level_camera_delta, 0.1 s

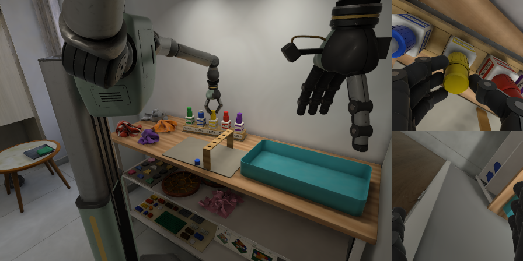R 227 159 371, 0 100 0, 0 0 100, 126, tips 0 -75 145, 23 74 147, 0 74 147, -23 74 147. L 89 507 1431, -1 100 -1, 100 1 -7, 26, tips 0 21 144, 23 -20 145, 0 -23 147, -23 -19 146. Base. Camera 670, -2 41 91, 100 5 0

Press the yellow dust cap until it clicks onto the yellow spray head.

R500500500500500500500 L500497500500500500485t500494499i500503500m500507499r500503500 B500500500
